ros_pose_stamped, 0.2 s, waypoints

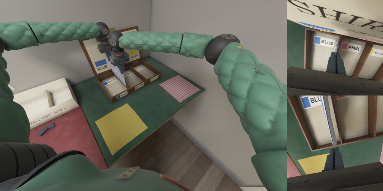R 688 306 1019, -1 -1 -100, 78 -63 0, 2. L 824 467 1017, 0 0 -100, 77 -64 0, 2. Base. Head 13 48. Camera 143 27 1438, 65 15 -75, 23 -97 0
right_pose: {position: {x: 0.6879, y: 0.3064, z: 1.0185}, orientation: {x: 0.903, y: 0.429, z: -0.004, w: 0.002}}
right_gripper: {position: 0.0018}
left_pose: {position: {x: 0.8238, y: 0.4668, z: 1.0174}, orientation: {x: 0.905, y: 0.425, z: -0.001, w: 0.001}}
left_gripper: {position: 0.0017}
base: {forward: 0.0000, left: 0.0000, turn_left: 0.000}
head: {pan: 0.232, tilt: 0.831}

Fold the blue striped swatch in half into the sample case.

right_pose: {position: {x: 0.6882, y: 0.3046, z: 1.0189}, orientation: {x: 0.904, y: 0.429, z: -0.003, w: 0.001}}
right_gripper: {position: 0.0011}
left_pose: {position: {x: 0.8235, y: 0.4655, z: 1.0187}, orientation: {x: 0.906, y: 0.424, z: -0.001, w: -0.001}}
left_gripper: {position: 0.0000}
